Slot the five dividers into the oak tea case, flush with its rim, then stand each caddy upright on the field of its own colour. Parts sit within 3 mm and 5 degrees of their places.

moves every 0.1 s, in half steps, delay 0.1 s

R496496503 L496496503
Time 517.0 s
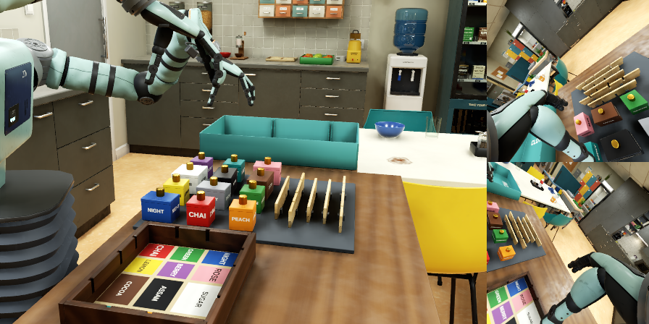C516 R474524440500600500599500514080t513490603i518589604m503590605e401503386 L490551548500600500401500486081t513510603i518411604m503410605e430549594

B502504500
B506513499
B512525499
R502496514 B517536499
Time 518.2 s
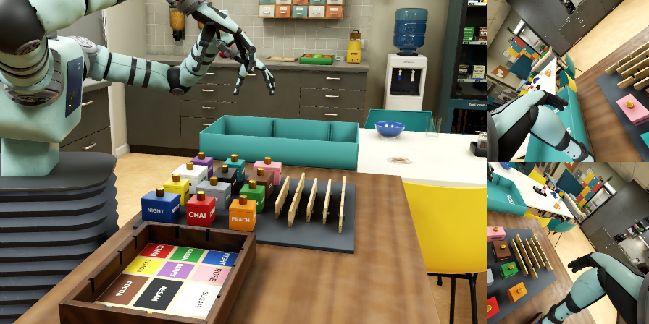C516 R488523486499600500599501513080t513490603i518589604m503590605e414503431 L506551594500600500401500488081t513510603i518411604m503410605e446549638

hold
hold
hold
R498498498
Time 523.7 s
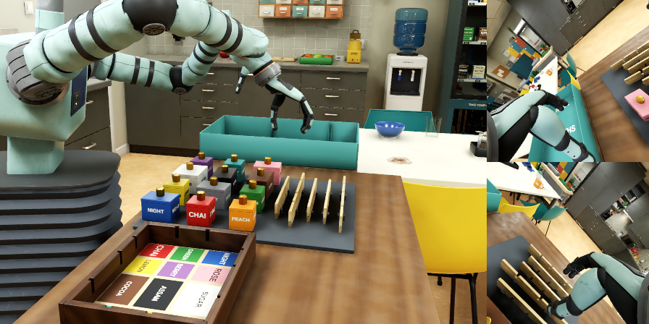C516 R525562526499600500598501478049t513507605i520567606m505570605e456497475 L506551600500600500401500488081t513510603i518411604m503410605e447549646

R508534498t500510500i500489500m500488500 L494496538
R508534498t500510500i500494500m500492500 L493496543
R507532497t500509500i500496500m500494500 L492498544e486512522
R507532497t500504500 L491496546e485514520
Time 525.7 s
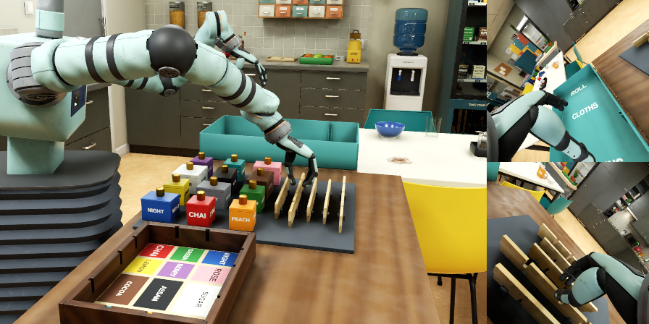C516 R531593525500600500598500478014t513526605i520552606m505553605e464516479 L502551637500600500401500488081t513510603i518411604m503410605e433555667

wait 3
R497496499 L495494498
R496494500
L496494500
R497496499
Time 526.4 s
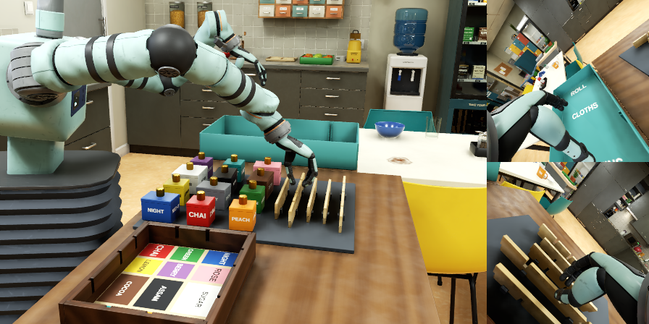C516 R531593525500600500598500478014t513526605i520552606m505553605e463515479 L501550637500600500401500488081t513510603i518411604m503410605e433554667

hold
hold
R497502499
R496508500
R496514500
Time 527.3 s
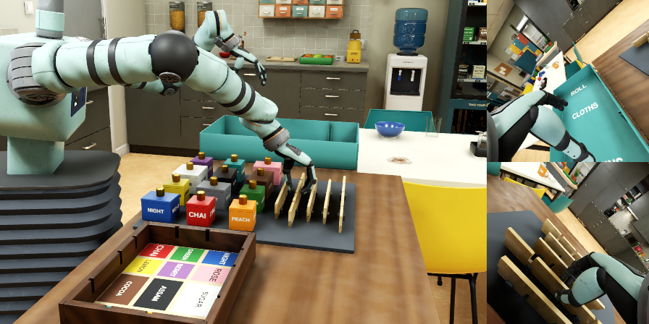C516 R531598525500600500598500478014t513526605i520552606m505553605e464518480 L501550637500600500401500488081t513510603i518411604m503410605e432554667

R497500499
hold
hold
Rt500504500i500495500m500496500
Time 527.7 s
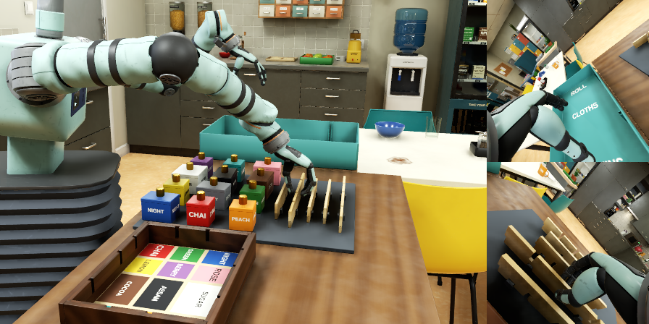C516 R531599525500600500598500478014t513526605i520552606m505553605e464519480 L501550637500600500401500488081t513510603i518411604m503410605e432554667

Rt500506500i500494500m500495500
Ri500493500m500494500
Rt500505500i500493500m500494500
Rt500502500i500496500m500494500
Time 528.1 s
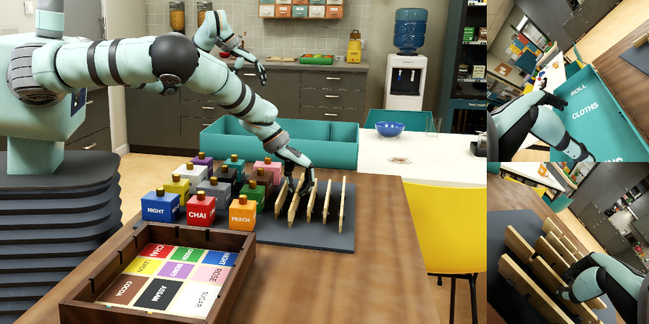C516 R531599525500600500598500478004t513530605i520547606m505547606e464519480 L501550637500600500401500488081t513510603i518411604m503410605e432554667

Rt500504499i499496498m500499499
Rt501511496i499494497m500497497
Rt501516493i498492496m500495496
Rt501517494i498491497m499494497
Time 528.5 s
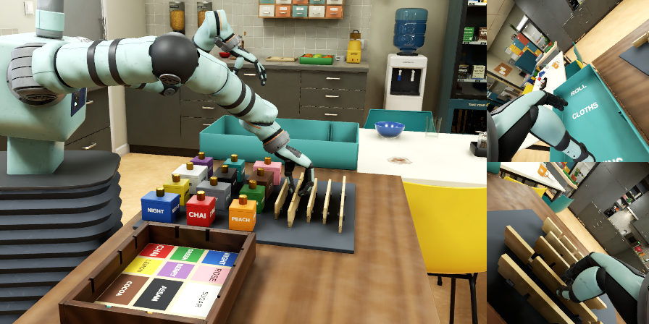C516 R531599525500600500598500478002t513531605i521545606m506546605e464519480 L501550637500600500401500488081t513510603i518411604m503410605e432554667

Rt501515494
Ri497490496
hold
hold
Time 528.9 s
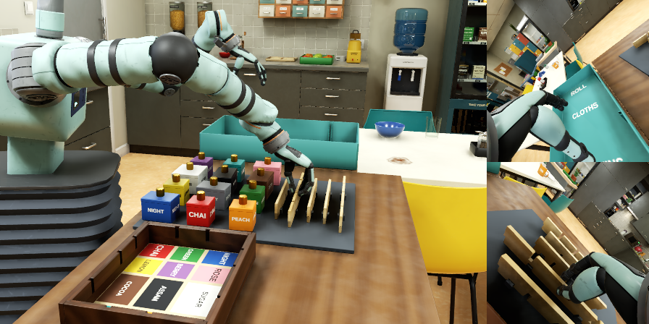C516 R531599525500600500598500478001t513532604i521545606m505546605e464519480 L501550637500600500401500488081t513510603i518411604m503410605e432554667

Rt502515494
Ri498493498
hold
hold
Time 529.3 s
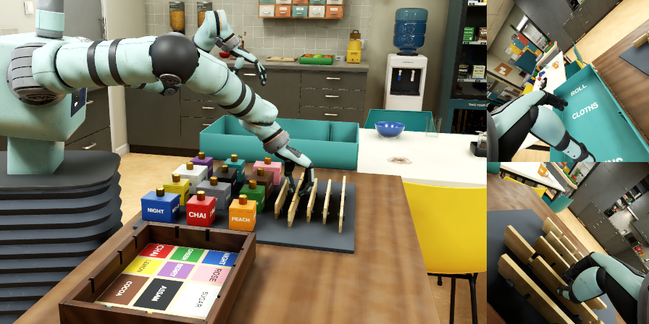C516 R531599525500600500598500478001t513532604i520546606m505546605e464519480 L501550637500600500401500488081t513510603i518411604m503410605e432554667

Rt502514495i498492497
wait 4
R497470499
R496442497500502500500
R487422486500514500500
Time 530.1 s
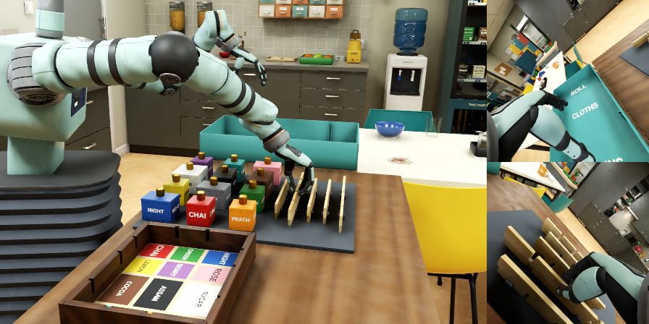C516 R531597525500600500598500478001t513532604i520546606m505546605e464517479 L501550637500600500401500488081t513510603i518411604m503410605e432554667

R473414471500530500500
R457428445500552500500
R442450423500572500500
R433470412499584503500
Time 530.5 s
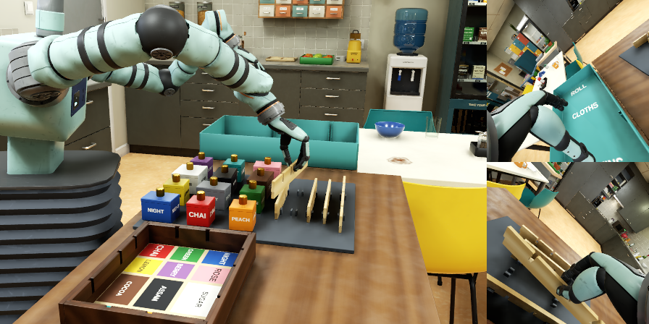C516 R526580518501600501590500456001t513532604i520546606m505546605e459506475 L501550637500600500401500488081t513510603i518411604m503410605e432554667

R427482406499588503500
R427488404498590501500
R427492404498592501500
R427496404499592503500
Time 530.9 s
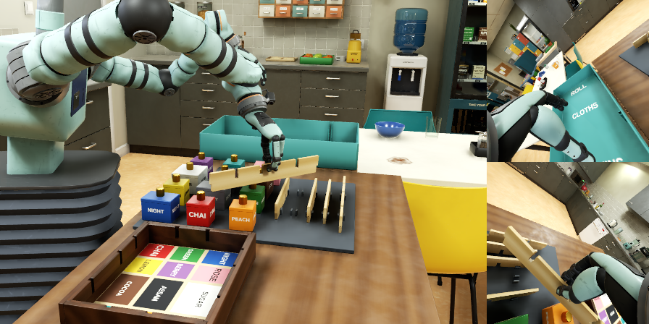C516 R511576498501600501545501411001t513532604i520546606m505546605e454500468 L501550637500600500401500488081t513510603i518411604m503410605e432554667

R427498404499592503500
R427498404498590501500
R427498404498592501500
R425498405499592503500
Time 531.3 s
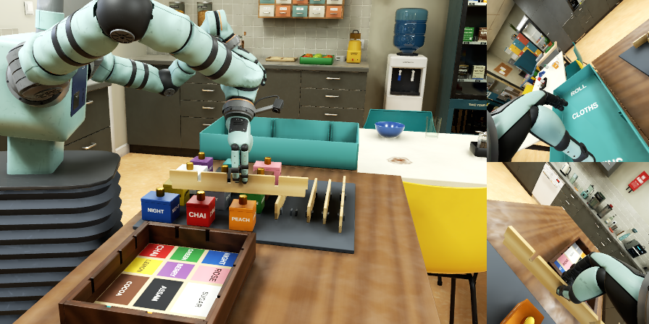C516 R495576477501600501478501402001t513532604i520546606m505546605e447500459 L501550637500600500401500488081t513510603i518411604m503410605e432554667

R425500405499592503500
R427500404498590501500
R427500404498590501500
R428504408498586501500
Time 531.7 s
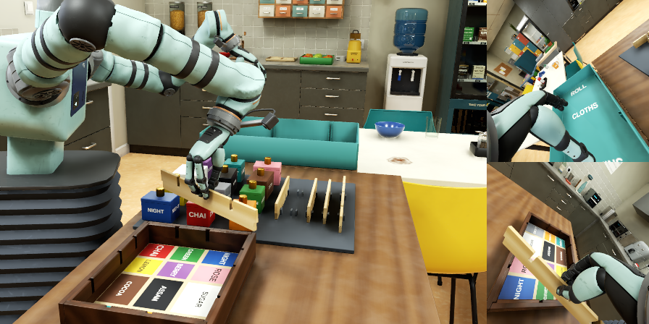C516 R480576456501600501421501438001t513532604i520546606m505546605e435503446 L501550637500600500401500488081t513510603i518411604m503410605e432554667

R434508416498580501500
R444508431500568500500
R454510444500554500500
R466510461498538501500
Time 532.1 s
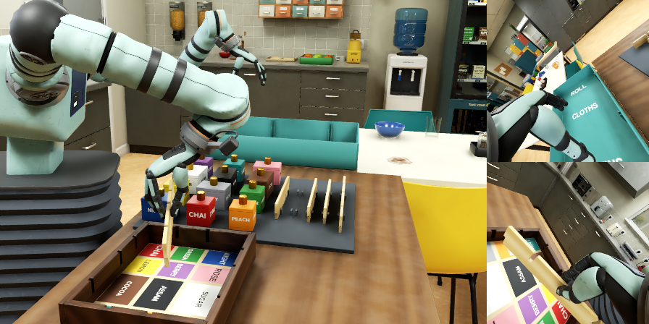C516 R466578438501600500400501494001t513532604i520546606m505546605e422507437 L501550637500600500401500488081t513510603i518411604m503410605e433554667

R477510473498528501500
R483510482498518501500
R488510488498512501500
R493510494500508500500
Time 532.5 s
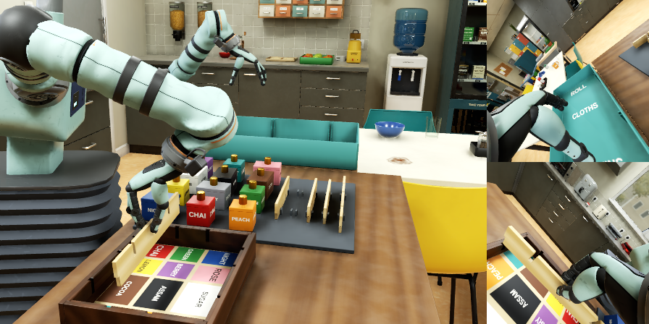C516 R460581431500600500402500518001t513532604i520546606m505546605e418509435 L501550637500600500401500488081t513510603i518411604m503410605e433554667

R495508498
R496504502
R496502502
hold
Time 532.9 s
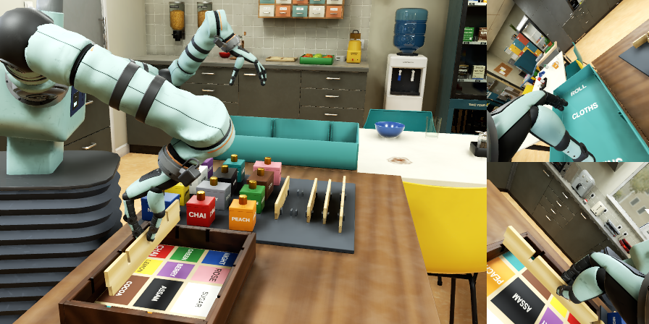C516 R460584429500600500402500522001t513532604i520546606m505546605e418510435 L501550637500600500401500488081t513510603i518411604m503410605e433554667

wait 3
R499496503
hold
R497496504
hold
hold
R497502504501500506500
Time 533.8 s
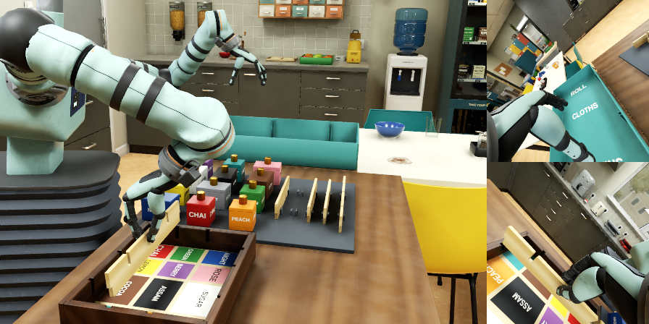C516 R460584430500600500402500521001t513532604i520546606m505546605e418510435 L501550637500600500401500488081t513510603i518411604m503410605e433554667

R495508504500500513500
hold
hold
R496496502500500500500
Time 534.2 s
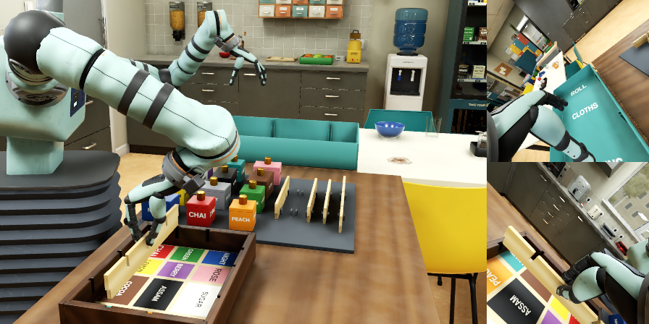C516 R459586430494600500402494521001t513532604i520546606m505546605e421510436 L501550637500600500401500488081t513510603i518411604m503410605e433554667

hold
hold
hold
hold
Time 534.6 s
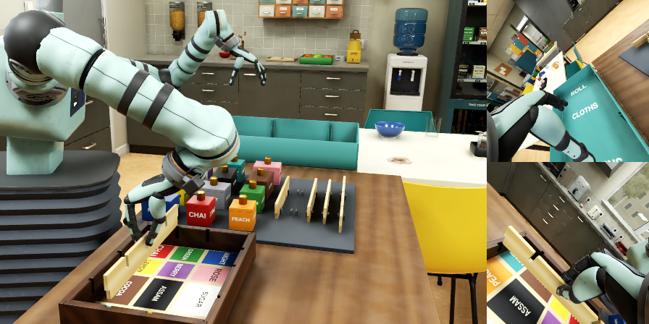C516 R459586430494600500402494521001t513532604i520546606m505546605e421510436 L501550637500600500401500488081t513510603i518411604m503410605e433554667

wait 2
R496496502
R496498502503500501500
R497500499504500500500
R497504499
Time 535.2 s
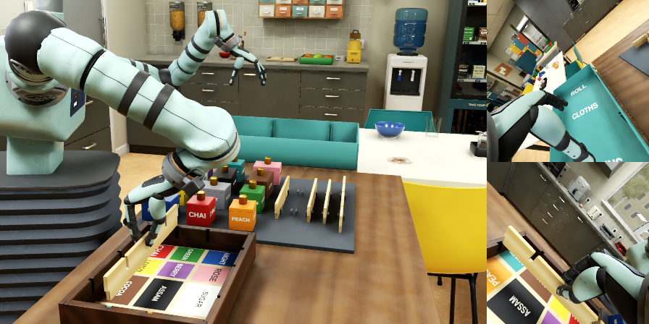C516 R459586430494600501402494521001t513532604i520546606m505546605e422510436 L501550637500600500401500488081t513510603i518411604m503410605e433554667

R498506501502500499500
R499506503
R497506504
R496506502
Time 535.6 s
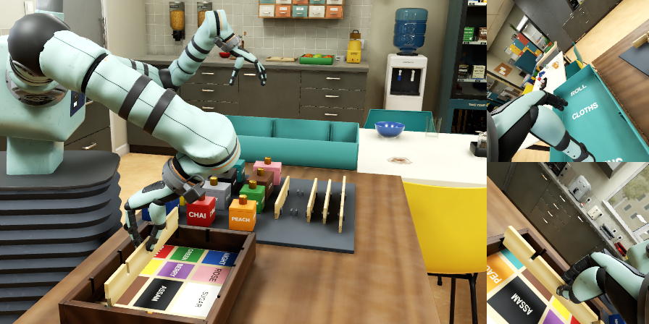C516 R459588430494600502402493521001t513532604i520546606m505546605e423511436 L501550637500600500401500488081t513510603i518411604m503410605e433554667

R498508501
R499508503
R498506505
R497506504
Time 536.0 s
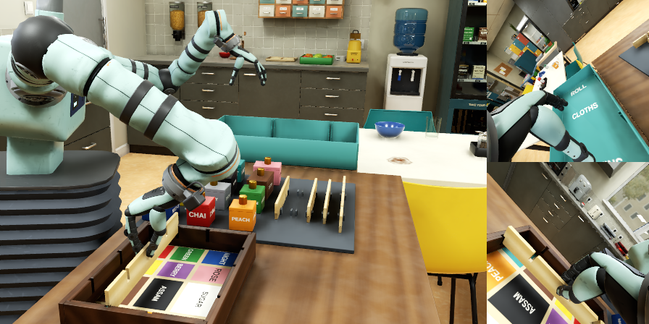C516 R459591430494600502402493521001t513532604i520546606m505546605e424512436 L501550637500600500401500488081t513510603i518411604m503410605e433554667

R497506504
R498506501
R496506497
R496504497
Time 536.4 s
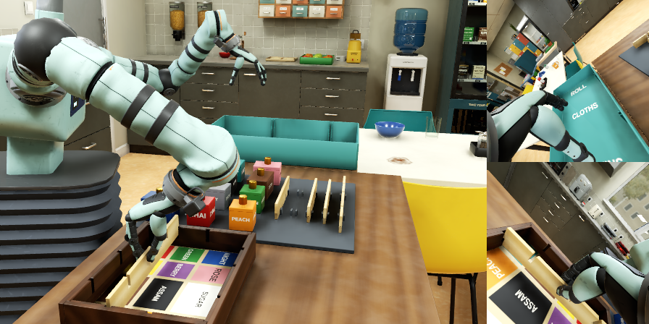C516 R459593430494600502402494521001t513532604i520546606m505546605e424513436 L501550637500600500401500488081t513510603i518411604m503410605e433554667

R497504499
R496506502498498501500
R498506505496498500500
R498506505
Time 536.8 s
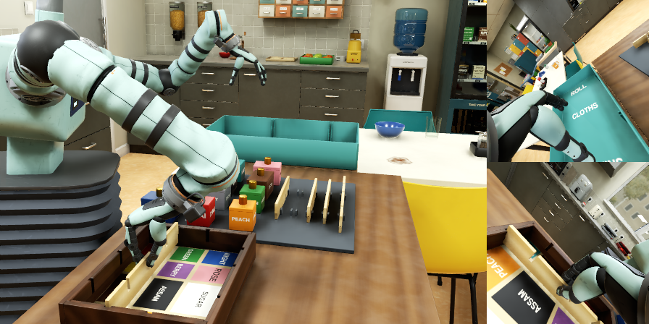C516 R459595430494600501402493520001t513532604i520546606m505546605e425514437 L501550637500600500401500488081t513510603i518411604m503410605e433554667

R497506504
R499506503498500501500
R497502504
R496498502
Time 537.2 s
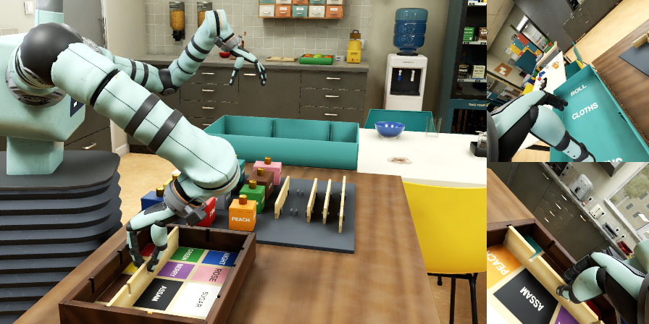C516 R459597430493600500402493520001t513532604i520546606m505546605e426515437 L501550637500600500401500488081t513510603i518411604m503410605e433554667

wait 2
Rt501509497i499495498m500496498
R496496502t500502500i500499500m500499500
R496494502t500499500i500501500m500501500
R498490501t500499500i500501500m500502500
R498470501t500499500i500502500m500502500
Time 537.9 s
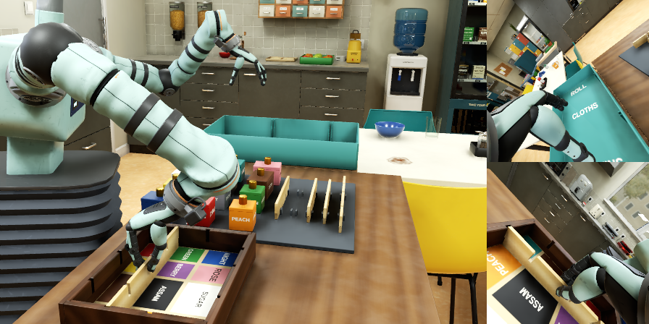C516 R459597430493600500402493521003t513530605i520546607m505546606e426514437 L501550637500600500401500488081t513510603i518411604m503410605e433554667

R503450507500496500500t500498500i500503500m500503500
R528448531502472499500t500495500i499508500m500505500e518478514
R557456555502444499500t500497500i500506499e548474533
R578468572499428498500i500503499e568478546
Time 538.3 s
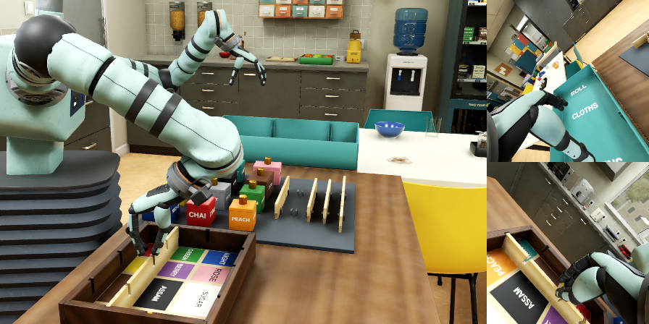C516 R462589432494600500401494512009t513528605i520550606m505550605e426511437 L501550637500600500401500488081t513510603i518411604m503410605e432554667

R586480579499422498500m501501500e573488552
R586488579499418498500
R586490579501418497500
R586490581502416499500
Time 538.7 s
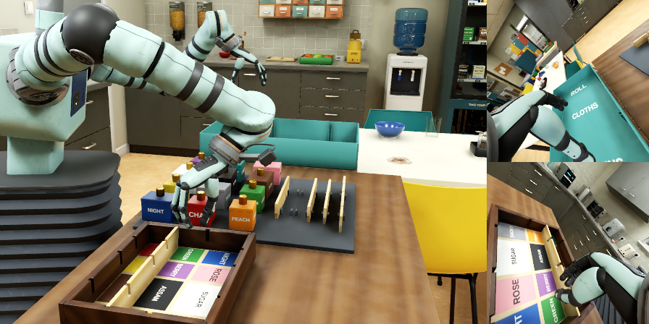C516 R480585449496600496411495454014t513526605i520553606m505553605e440507448 L501550637500600500401500488081t513510603i518411604m503410605e433554667

R587492583502414499500
R589496582504414498500
R592496583504414498500
R591496581503414496500
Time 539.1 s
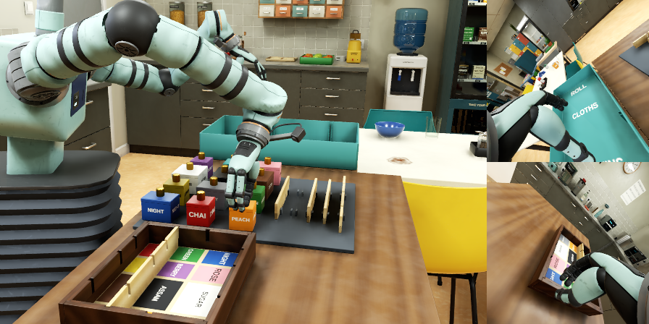C516 R500584467498600496458496409014t513526605i520553606m506553605e452505462 L501550637500600500401500488081t513510603i518411604m503410605e433554667

R588498580503414496500
R587500578504416498500
R587500577504418498500
R583502574502422499500
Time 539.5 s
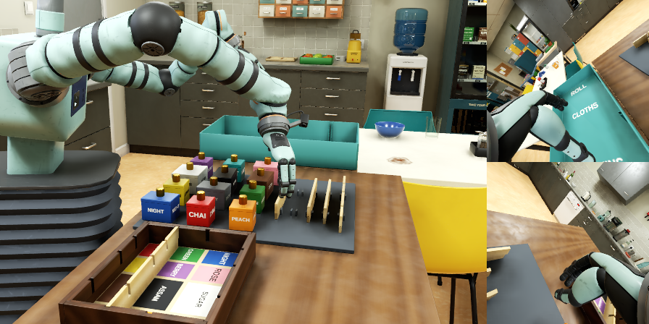C516 R521584485500600497522497402014t513526605i520553606m506553605e459506473 L501550637500600500401500488081t513510603i518411604m503410605e432554667

R581504570502424499500
R578506567504424500500
R573508563504428498500
R566510555504438498500
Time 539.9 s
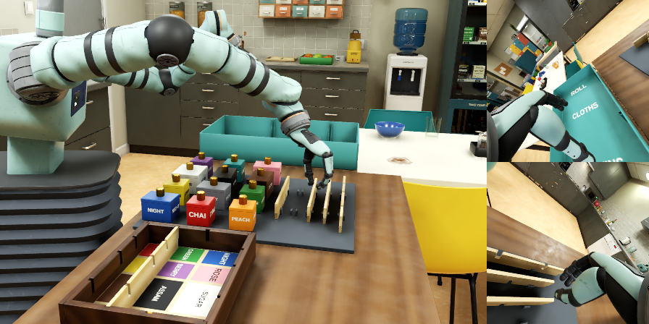C516 R539585502499600499573499432014t513526605i520553606m506553605e463512481 L501550637500600500401500488081t513510603i518411604m503410605e432554667

R555512547504448498500
R543514535502460499500
R531512523502472499500
R519512513503480496500
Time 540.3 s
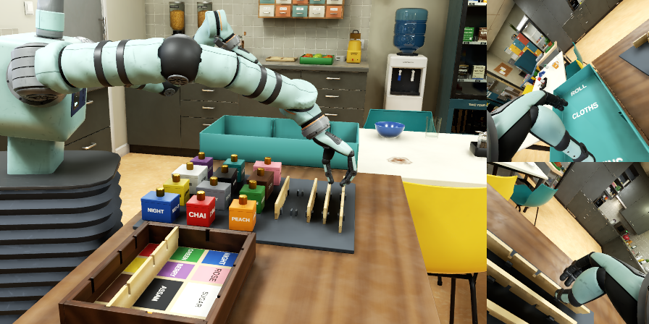C516 R552588513499600499594500466014t513526605i520553606m506553605e467521488 L501550637500600500401500488081t513510603i518411604m503410605e432554667

R510512507501488497500
R504510505502492499500
R503508501
R500506500
